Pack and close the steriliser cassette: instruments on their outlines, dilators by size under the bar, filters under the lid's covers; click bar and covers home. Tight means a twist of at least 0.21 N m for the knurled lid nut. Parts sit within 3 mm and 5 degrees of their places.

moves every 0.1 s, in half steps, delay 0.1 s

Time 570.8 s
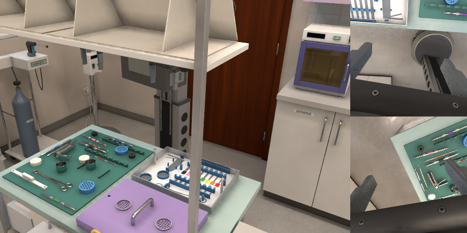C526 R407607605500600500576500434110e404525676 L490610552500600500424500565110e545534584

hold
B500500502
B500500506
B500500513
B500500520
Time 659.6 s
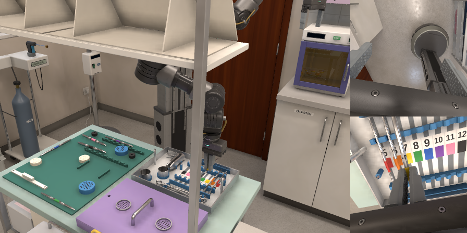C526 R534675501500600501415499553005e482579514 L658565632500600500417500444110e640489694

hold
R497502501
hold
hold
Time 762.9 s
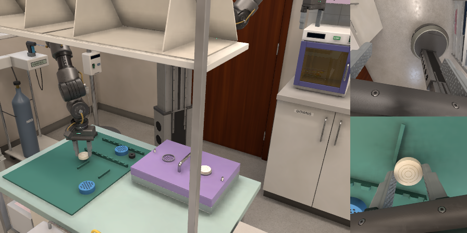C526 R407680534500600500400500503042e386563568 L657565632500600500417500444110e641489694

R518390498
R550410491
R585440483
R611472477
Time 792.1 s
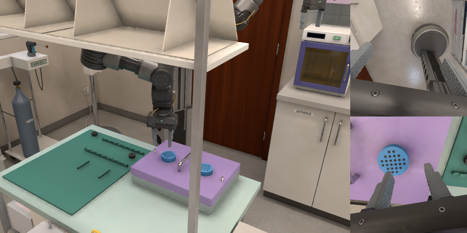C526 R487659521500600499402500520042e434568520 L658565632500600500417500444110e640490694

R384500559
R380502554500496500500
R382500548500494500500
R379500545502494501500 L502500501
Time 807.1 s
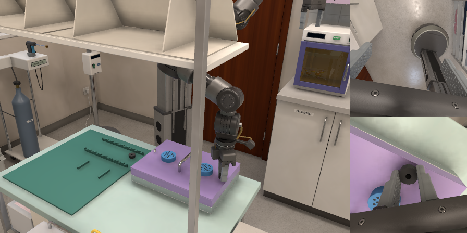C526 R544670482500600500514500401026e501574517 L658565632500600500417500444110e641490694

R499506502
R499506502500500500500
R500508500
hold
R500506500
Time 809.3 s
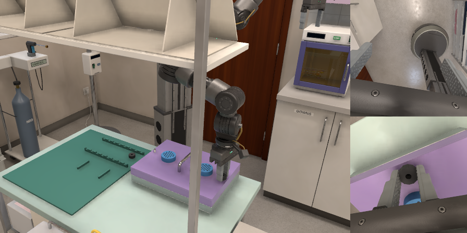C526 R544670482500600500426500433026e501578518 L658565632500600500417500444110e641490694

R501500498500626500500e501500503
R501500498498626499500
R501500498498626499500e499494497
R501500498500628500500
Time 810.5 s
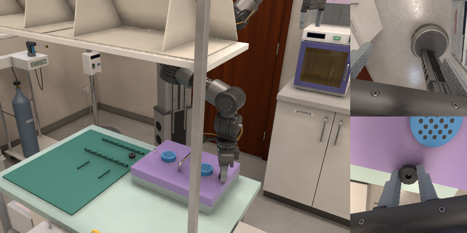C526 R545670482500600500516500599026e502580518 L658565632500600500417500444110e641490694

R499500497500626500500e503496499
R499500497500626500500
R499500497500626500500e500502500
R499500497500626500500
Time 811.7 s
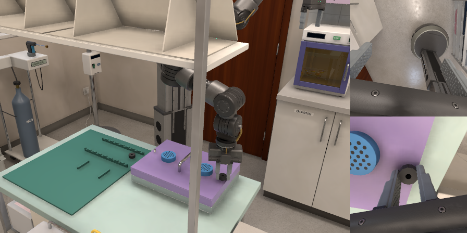C526 R544670482500600500600500492026e502582519 L658565632500600500417500444110e641490694

R501500498500446500500
R499500502500406500500
R499498502500380500500
R499498502500374500500e499476494
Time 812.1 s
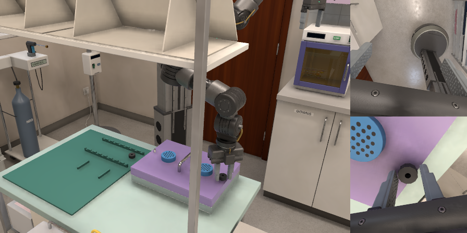C526 R545670482500600500595500532036e502581519 L658565632500600500417500444110e641490694

R500498500500374500500
R499500502500372500500
R500500500500374500500
R500500500500374500500
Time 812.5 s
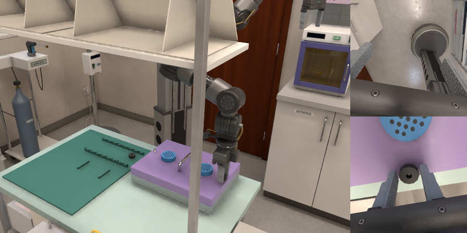C526 R544670482500600500541500591036e502577518 L658565632500600500417500444110e641490694

R500498500500374500500e507472497
R499500502500374500500
R499498502500374500500
R499500502500376500500
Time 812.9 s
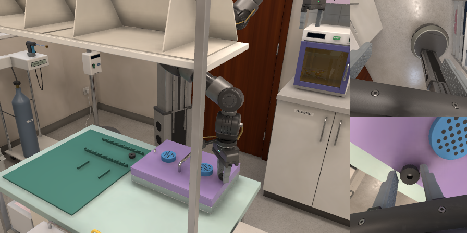C526 R544670482500600500460500592036e503572517 L658565632500600500417500444110e641490694

R498498499500374500500e500492500
R498500499500374500500
R500500500500372500500e497504501
R500500500500374500500e500504500
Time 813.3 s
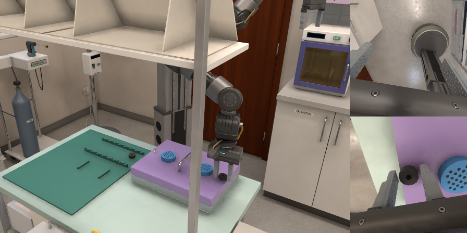C526 R544670482500600500405500533036e503570517 L658565632500600500417500444110e641490694

R500500500500374500500e497506501
R500498500500374500500
R500498500500374500500e500498500
R500498500500374500500e497502501
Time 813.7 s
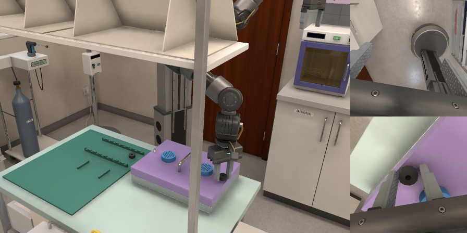C526 R544670482500600500412500453036e503570517 L658565632500600500417500444110e641490694

R499500502500374500500
R500500500500372500500e500500500
R500500500500372500500e500500500
R499500502500374500500e497506498
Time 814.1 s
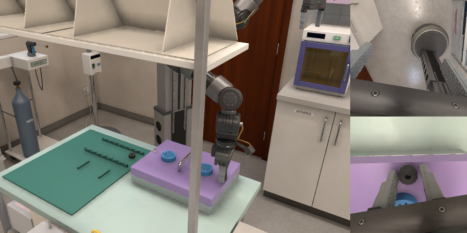C526 R544670482500600500476500403036e503569517 L658565632500600500417500444110e641490694

R500500500500372500500
R500500500500380500482e500496500
R500500500500416500500
R500498500500464500500
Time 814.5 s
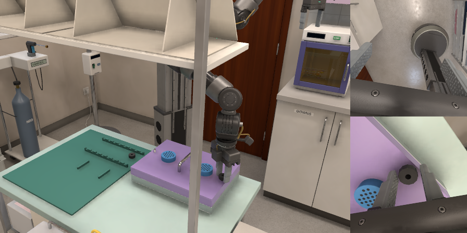C526 R544670482500600499553500415032e503569517 L658565632500600500417500444110e641489694

R500498500500530500500
R500500500500584500500
R500500500500616500500
R500500500500624500500
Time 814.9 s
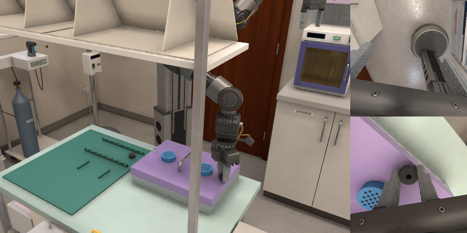C526 R544670482500600500531500405027e503570517 L658565632500600500417500444110e641490694

R500500500500626500500
R500500500500624500500
R500500500500626500500
R500500500500624500500
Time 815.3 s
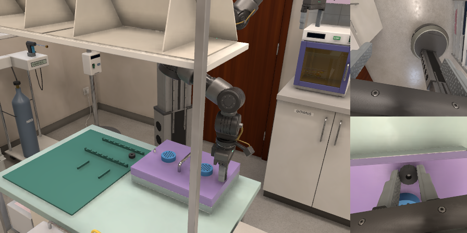C526 R544670482500600500452500413027e502575518 L658565632500600500417500444110e641490694

R500500500500624500500
R500500500498624499500
R500500500498624499500e494506498
R500500500500624500500
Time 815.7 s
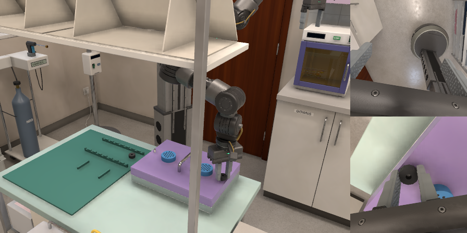C526 R544670482500600500403500475027e501579518 L658565632500600500417500444110e641490694

R500500500500624500500e502498501
R500500500500624500500e499500502
R500500500500624500500e500496500
R500500500500624500500
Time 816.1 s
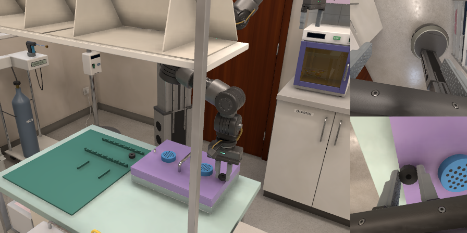C526 R544670482500600500415500553027e501579518 L658565632500600500417500444110e641490694

R500500500500624500500e500500500
R500500500500624500500
R500500500500624500500e498496499
R500500500500626500500e498498499
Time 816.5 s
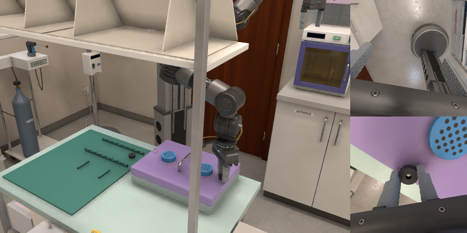C526 R544670482500600500480500598027e501580518 L658565632500600500417500444110e641490694

R500500500500624500500e498494499
R500500500500624500500
R500500500500624500500e500502500
R500500500500626500500e500500500
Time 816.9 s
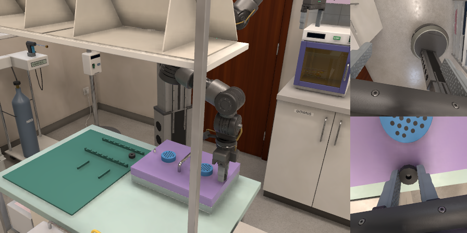C526 R544670482500600500557500582027e501580518 L658565632500600500417500444110e641490694

R500500500500626500500
R500500500500626500500
R500500500500624500500
R500500500500616500500e499510502
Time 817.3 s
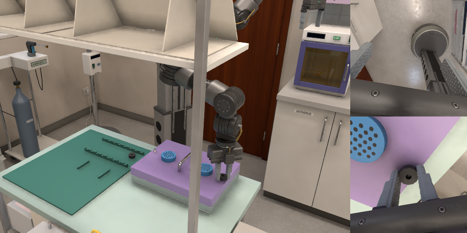C526 R544670482500600500599500514027e501581518 L658565632500600500417500444110e641490694

R500500500500580500500
hold
hold
hold
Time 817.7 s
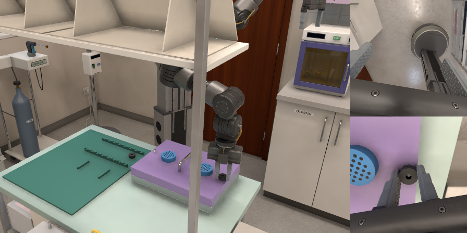C526 R544670482500600500595500469027e501582519 L658565632500600500417500444110e641490694

R500500500500496500510
R500500500500486500509
R500500500500448500500
R500500500500410500500
R500498500500384500500
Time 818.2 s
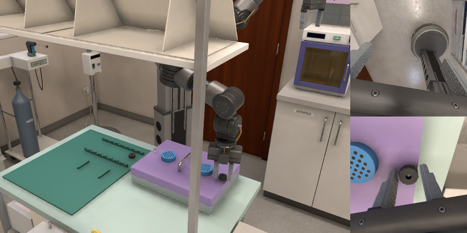C526 R544670482500600500598500480036e501582519 L658565632500600500417500444110e641490694

R500498500500378500500
R500500500500376500500
R500500500500376500500e505476496
R500500500499378502500
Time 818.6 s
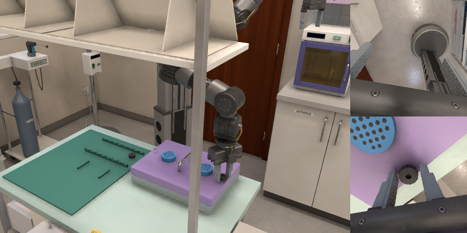C526 R545670482500600500584500555036e501579518 L658565632500600500417500444110e641490694

R500498500499378502500
R500500500500378500500
R500500500500376500500
R499500502500376500500
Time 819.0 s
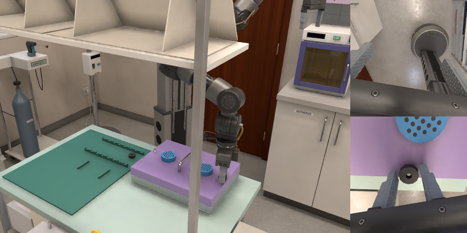C526 R545670482500600500519500598036e502575518 L658565632500600500417500444110e641490694

R500498500500376500500e507470500
R498500499500378500500
R500500500500378500500e504486501
R499500502500380500500e498498499
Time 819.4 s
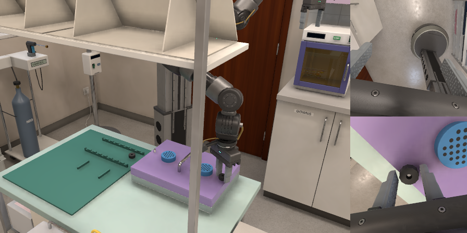C526 R545670482500600500442500581036e503570517 L658565632500600500417500444110e641490694

R500498500500378500500e498502499
R498500499500378500500e500500500
R498500499500378500500e500500500
R500500500500376500500e500502500
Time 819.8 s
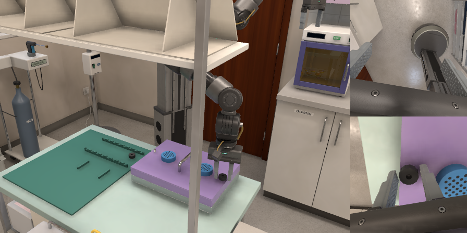C526 R544670482500600500401500515036e503570517 L658565632500600500417500444110e641490694

R500500500500378500500e500502500
R500500500500378500500e500500500
R500500500500378500500e500500500
R500498500500378500500
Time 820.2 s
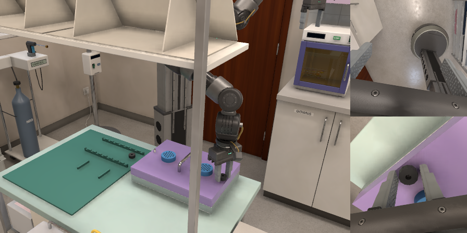C526 R544670482500600500420500440036e503570517 L658565632500600500417500444110e641490694

R500498500500378500500e497500501
R500498500500376500500e498502499
R499502502501376498500e497506498
R500500500500376500500e501500498
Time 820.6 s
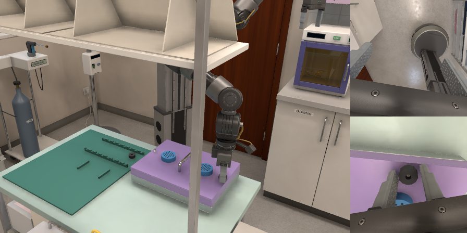C526 R544670482500600500488500401036e503570517 L658565632500600500417500444110e641490694

R500500500500384500482
R500500500500418500500
R500498500500466500500
R500498500500532500500
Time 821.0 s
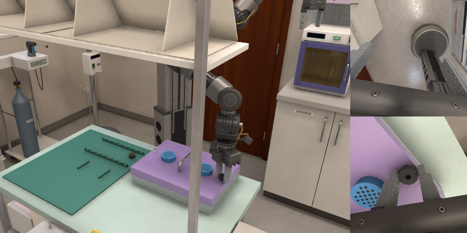C526 R544670482500600500557500418027e503569517 L658565632500600500417500444110e641490694

R500498500500584500500
R500498500500616500500
R500498500500624500500
R501498498500626500500
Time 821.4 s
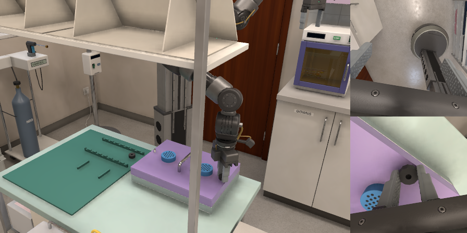C526 R544671482500600500521500402027e503571517 L658565632500600500417500444110e641490694

R501498498500624500500
R501498498500624500500
R501498498500624500500
R501498498500624500500
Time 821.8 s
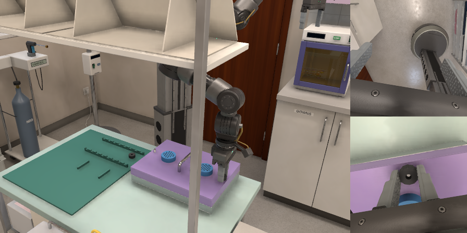C526 R544671482500600500443500418027e502576518 L658565632500600500417500444110e641490694

R501498498500624500500
R501498498498624499500e494514501
R501498498498624499500e496506499
R501498498500624500500e499496502
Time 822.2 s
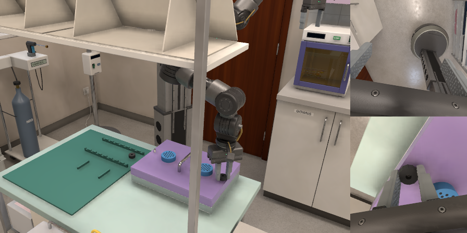C526 R544671482500600500401500485027e501580518 L658565632500600500417500444110e641490694

R501498498500624500500
R499498497500624500500e500500500
R499498497500624500500e500498500
R499500497500624500500e497494501
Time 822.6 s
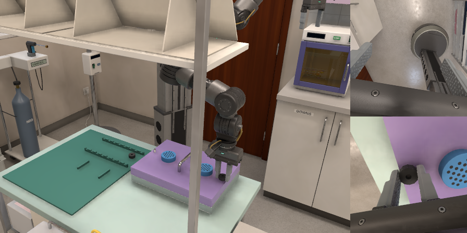C526 R544671482500600500421500561027e501580518 L658565632500600500417500444110e641490694

R498500499500624500500
R498500499500624500500e499498497
R498500499500624500500
R498500499500624500500e501498498
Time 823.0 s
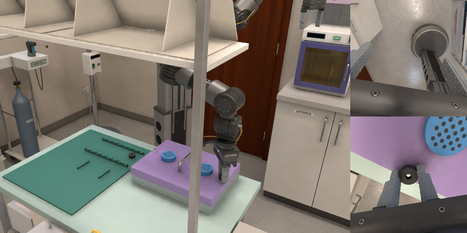C526 R544671482500600500491500600027e501580518 L658565632500600500417500444110e641490694

R500500500500624500500e500500500
R500500500500624500500e504496498
R500500500500624500500
R500500500500624500500e500502500
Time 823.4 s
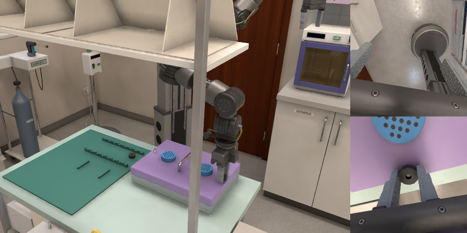C526 R544671482500600500566500575027e501580518 L658565632500600500417500444110e641490694

R500500500500624500500
R500500500500626500500
R500500500500618500500
R500500500500578500500
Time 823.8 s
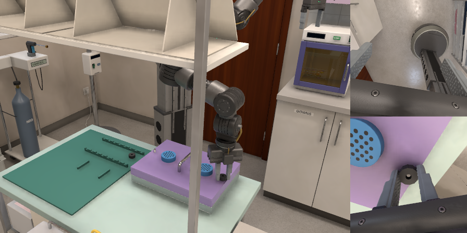C526 R544671482500600500600500504027e501582519 L658565632500600500417500444110e641490694

R500500500500536500500
hold
hold
hold
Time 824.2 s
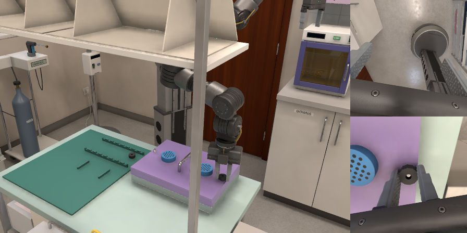C526 R544671482500600500595500469027e501583519 L658565632500600500417500444110e641490694

R500498500500496500510
R500498500500484500509
R500498500500448500500
R500500500500410500500e503482495
R500500500500386500500
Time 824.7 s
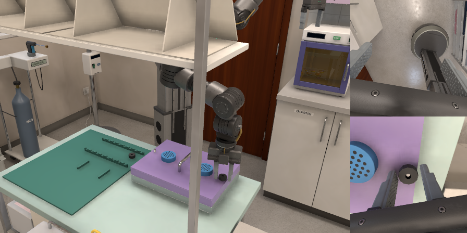C526 R544671482500600500598500481036e501583519 L658565632500600500417500444110e641490694

R500500500500378500500
R499500502502378501500
R500498500500378500500
R500500500500378500500
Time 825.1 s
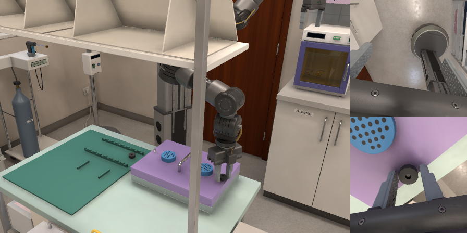C526 R544671482500600500584500555036e501579518 L658565632500600500417500444110e641490694

R499500502500378500500
R500500500500378500500e507472497
R500498500500378500500
R500498500500378500500
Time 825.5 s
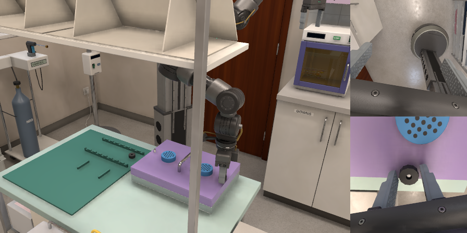C526 R544671482500600500519500598036e502575518 L658565632500600500417500444110e641490694

R499498502500380500500
R499500502500378500500
R498500499500378500500e503488502
R500500500500378500500e501500503
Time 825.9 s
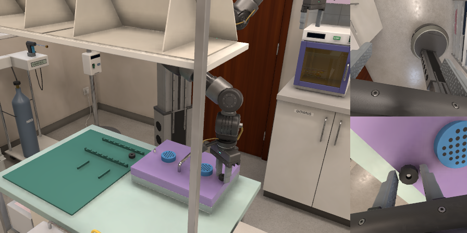C526 R545671482500600500443500582036e503570517 L658565632500600500417500444110e641490694

R500500500500378500500
R500500500498378499500e497496498
R500500500498378499500e498500496
R500498500500378500500e497504501
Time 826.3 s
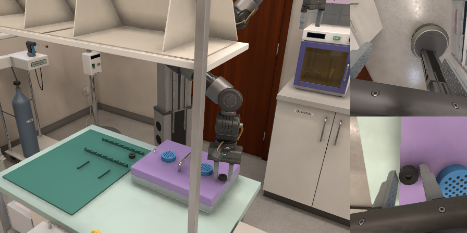C526 R544671482500600500401500516036e504570518 L658565632500600500417500444110e641490694

R500500500500378500500e503502499
R500500500500378500500e500502500
R500500500500378500500
R498500499500378500500e500500500
